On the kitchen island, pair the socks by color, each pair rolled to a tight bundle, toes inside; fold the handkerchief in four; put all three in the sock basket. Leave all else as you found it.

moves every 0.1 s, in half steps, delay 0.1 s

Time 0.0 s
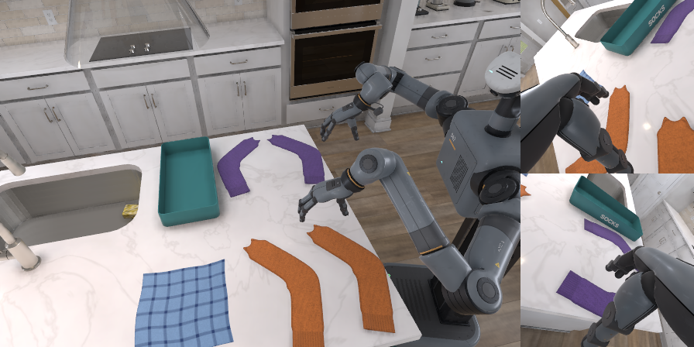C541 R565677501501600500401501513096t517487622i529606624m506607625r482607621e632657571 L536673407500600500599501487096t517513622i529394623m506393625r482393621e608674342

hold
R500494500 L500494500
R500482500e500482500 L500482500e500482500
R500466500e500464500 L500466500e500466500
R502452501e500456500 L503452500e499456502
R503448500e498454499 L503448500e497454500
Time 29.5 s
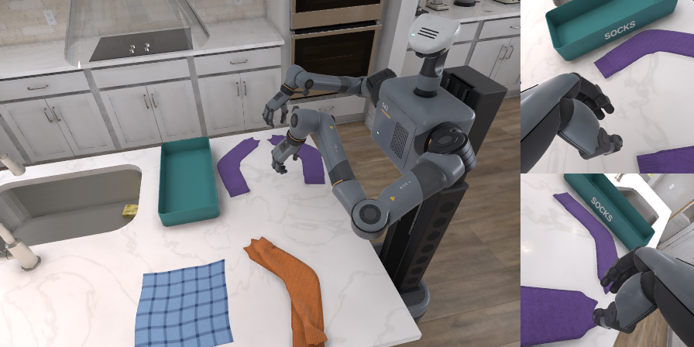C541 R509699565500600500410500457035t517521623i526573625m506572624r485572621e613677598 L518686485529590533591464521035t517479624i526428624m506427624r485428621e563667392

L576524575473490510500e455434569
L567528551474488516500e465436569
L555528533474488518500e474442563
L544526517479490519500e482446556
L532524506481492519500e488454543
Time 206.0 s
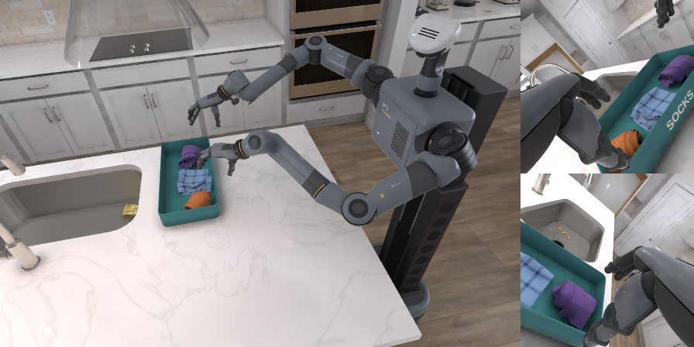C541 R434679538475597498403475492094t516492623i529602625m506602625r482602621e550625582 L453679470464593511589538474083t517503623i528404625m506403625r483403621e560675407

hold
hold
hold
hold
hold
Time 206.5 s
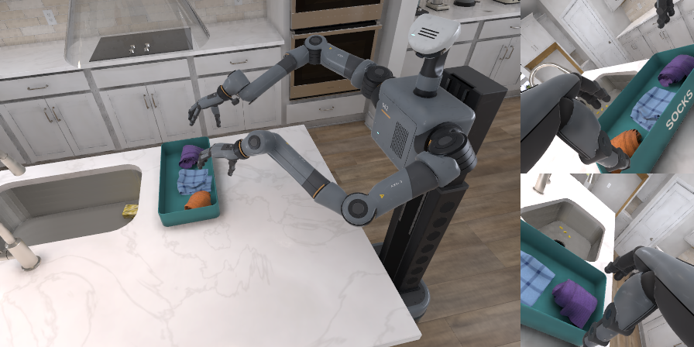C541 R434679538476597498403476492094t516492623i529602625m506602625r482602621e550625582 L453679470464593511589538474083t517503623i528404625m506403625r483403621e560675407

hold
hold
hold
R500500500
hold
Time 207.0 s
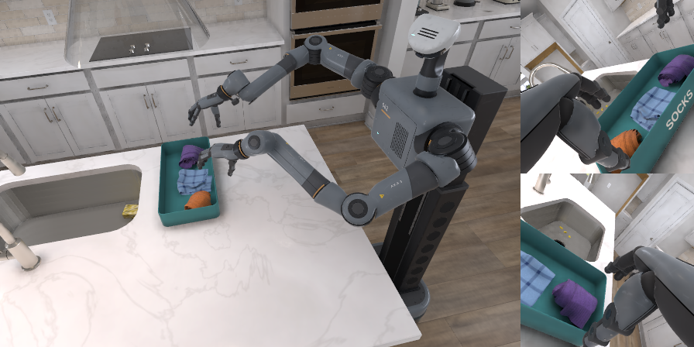C541 R434679538476597498403476492094t516492623i529602625m506602625r482602621e550625582 L453679470464593511589538474083t517503623i528404625m506403625r483403621e560675407

hold
hold
hold
hold
hold
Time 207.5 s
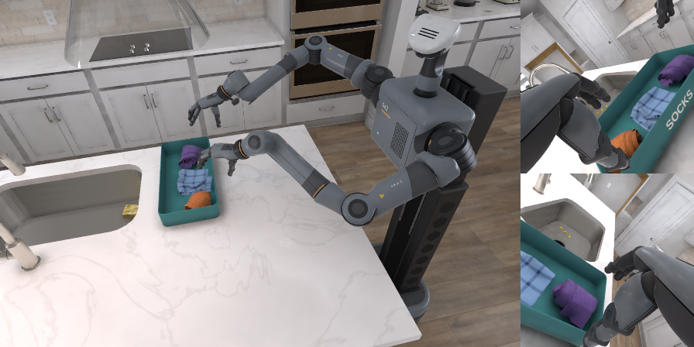C541 R434679538476597498403476492094t516492623i529602625m506602625r482602621e550625582 L453679470464593511589538474083t517503623i528404625m506403625r483403621e560675407

done
